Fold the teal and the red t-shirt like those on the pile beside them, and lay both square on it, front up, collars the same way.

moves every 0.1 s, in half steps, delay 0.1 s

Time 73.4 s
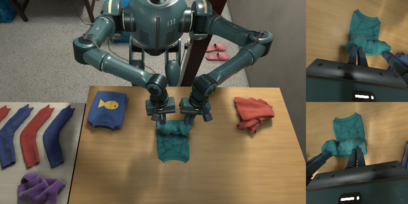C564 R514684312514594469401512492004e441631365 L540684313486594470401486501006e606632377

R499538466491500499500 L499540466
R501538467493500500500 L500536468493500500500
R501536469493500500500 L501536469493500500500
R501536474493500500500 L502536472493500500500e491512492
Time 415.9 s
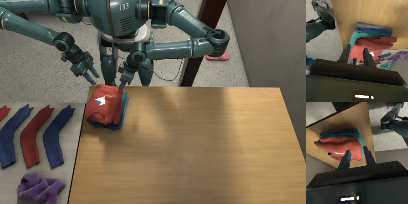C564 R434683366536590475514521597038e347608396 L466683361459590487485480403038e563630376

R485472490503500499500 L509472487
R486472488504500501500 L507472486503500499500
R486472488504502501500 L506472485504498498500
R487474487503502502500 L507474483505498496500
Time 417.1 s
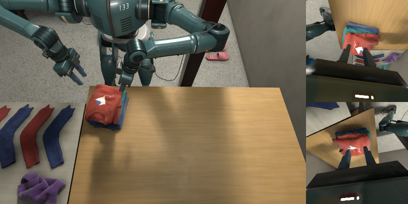C564 R426666356529594484515512598038e345605400 L470666349468595494485488402038e560621375

R490482476504500505500e512488493 L502482475503500495500
R491484474505502503500e512490493 L504484476503500495500
R492484476505502503500e511494491 L504484476502498494500
R493486478 L501486477
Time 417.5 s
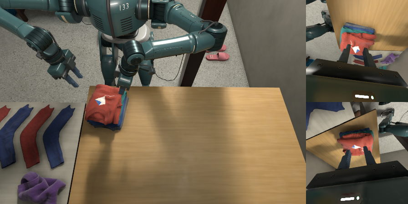C564 R424662351526596487515509598038e347603399 L471662344472596496485491402038e556619374

R492488480502500504500 L501488477502500497500
R495488479502500504500 L502488479502500497500
R495490482502500504500 L502490482502500497500
R497494491 L500494490
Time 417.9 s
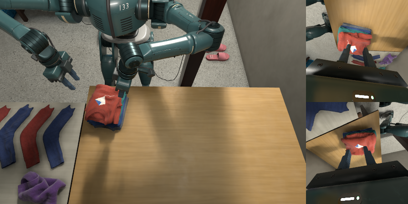C564 R422659346524597489515507599038e349602397 L471659339474597497485493401038e553617372

R498498496
L500500500
hold
hold
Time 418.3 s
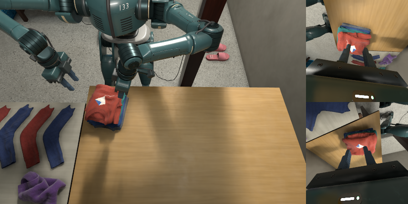C564 R422659345523597489515507599038e350602397 L471659338475597497485493401038e552617372

hold
R500500490502506501503 L504500501501500498503
R501502481503514502506 L508500503501502498505
R501502474504518501500 L512498503501504498500
R499502473506518502504 L514498505501506498500
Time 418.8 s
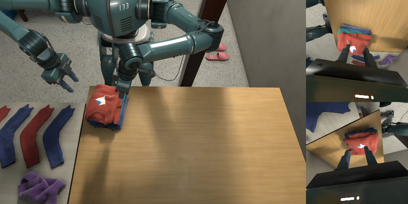C564 R422659343522597489520506598044e351602395 L472659338476597498484494401043e553617372

R499504473505518503500 L514498505501506496500
R500506471505520503504 L514500505501506496505
R501506469506522502500 L517498504502506497500
R501506467506524502505 L518498505502506497504
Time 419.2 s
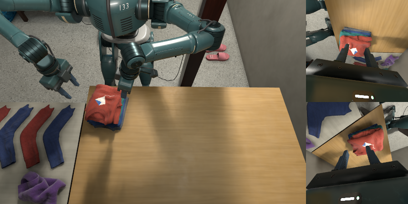C564 R422660336518598491535502594052e357601391 L475658339478598500479495402048e554617373

R502506465507524504500 L518498505502506497500
R504508466507524504505e535492480 L517498507502506497503
R504510466508526503500 L518498505502506497500
R502508465508526503506 L520498506502506497504
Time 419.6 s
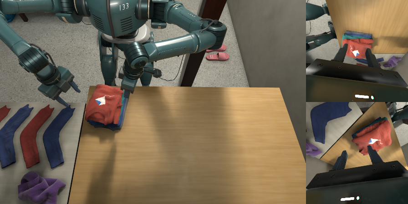C564 R422661330515599493549499587062e362601387 L479658340480598502476497403055e556617374

R501510462507528504500 L520498506502506497500
R504512462505528503506 L522498507502508497504
R506514463505530503500 L522498507502508497500
R506514463505532503506 L522498507501510496504
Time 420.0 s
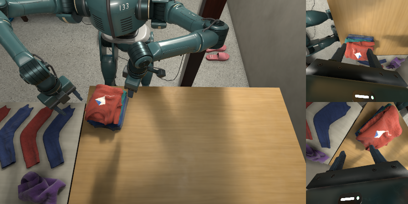C564 R423663322511599495566496575074e369602382 L483658342482598504471499404063e558617375

R507516461505534503500 L523498506499510494500
R508520460505534503506 L523496506498510496504
R511524459505534503500 L522496507499512497500
R512526460503534502506 L522498507499512497504
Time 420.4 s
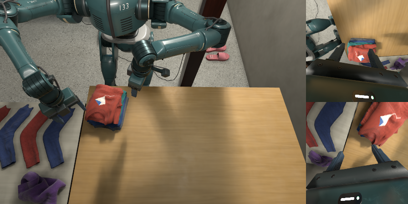C564 R424667314508600497583495556086e378605377 L488657343486599505464500407071e560618377

R513528463503534502500 L520498506498512496500
R512528467502534504505 L520496506498510496503
R513528470502532504500 L522498507499510497500
R511528473503532502504 L522500507499510497500
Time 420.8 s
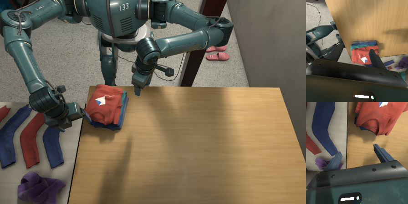C564 R427673305505600499595496530097e390612371 L493656345489599505455499411078e563618379

R509530480503530502500 L520500506498510496500
R507530486502528504504 L520498506498512496500
R508530488501524503500 L519498508499512497500
R508530488501522503500 L519500508499510497503
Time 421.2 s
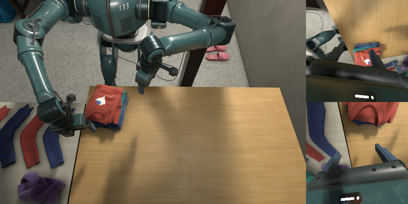C564 R429680301503600500600497508105e397618368 L498656346492600504447499415078e566619381

R507530490501522503500 L517502507499510497500
R506530494501520503505 L517500507499510497500
R503528495499518502500 L515500506498510499500
R505526496499516502500 L514500505498508499500
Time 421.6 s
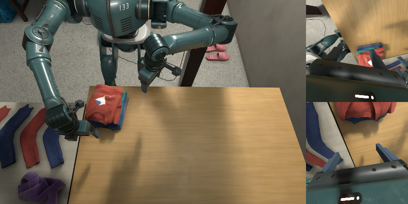C564 R430685299501600500600499494110e400622367 L501656348494600504442500419081e567619382

R504516498499510502500
L502500501501502498500
L500500500
hold
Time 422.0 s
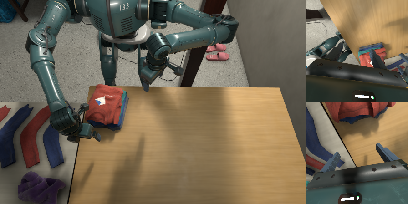C564 R431689299500600500599500486110e401624367 L503656348495600504439500421081e568619383

R498500499500500500494
R491498499500500493500
R483498500498502484491
R477498502497502479500
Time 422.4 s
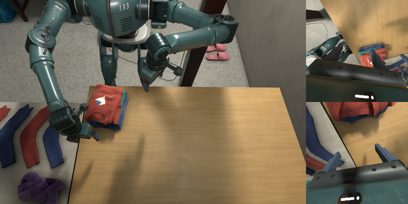C564 R430689299502600500599498486104e400624367 L503656348495600504439500421081e568619383

R476498503497502476491
R475498505495502475500
R474498506496502473490
R474498509497500472500
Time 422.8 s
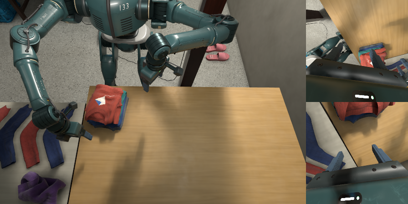C564 R425689299519598497597481485087e386622369 L503656348495600504439500421081e568619383

R476498510496500471488
R475496512494502469500
R477496513495502468490
R478498514496502466500
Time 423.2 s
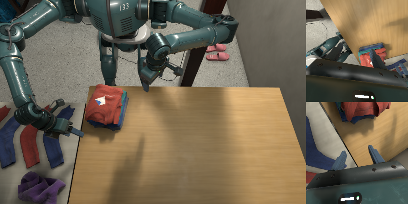C564 R419688302542590492589457485062e367625375 L503656348495600504439500421081e568619383

R483498515496502466496
R483500518494502467500
R484502520494502467496
R483508525494502467500
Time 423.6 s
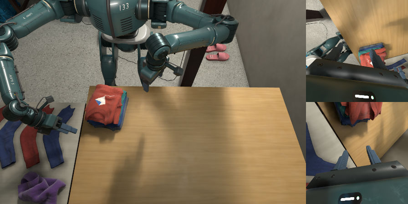C564 R416688305561579489577438486055e357630380 L503656348495600504439500421081e568619383

R487512527495502468497
R487516530495502468500
R488516528494502469497
R490518529495502472500
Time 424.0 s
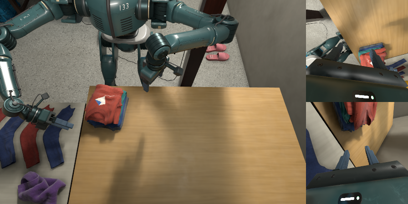C564 R413690311578561485560421488048e346640388 L503656348495600504439500421081e568619383

R491518530495500472497
R491518530495500475500
R493518529497502476500
R496516527496502478500
